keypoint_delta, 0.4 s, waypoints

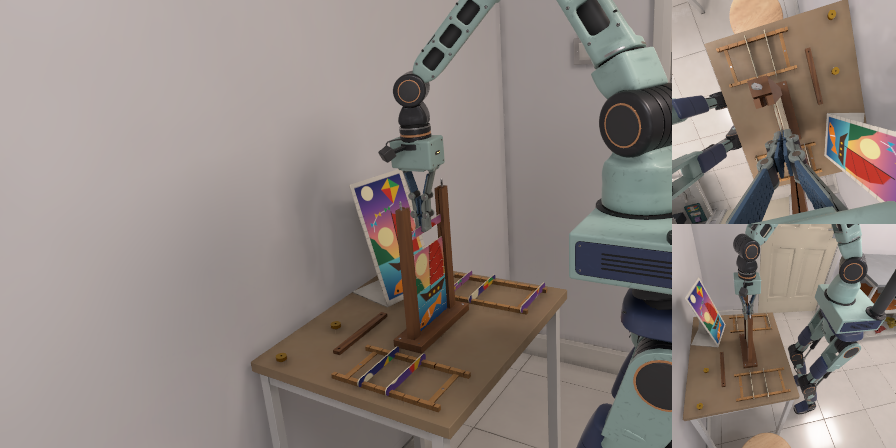R 132 447 1283, 0 100 -1, -79 1 61, 1. Base. Camera 703, -4 32 95, 99 12 0

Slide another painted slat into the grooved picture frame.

R500533499511501493487501511 B500500500
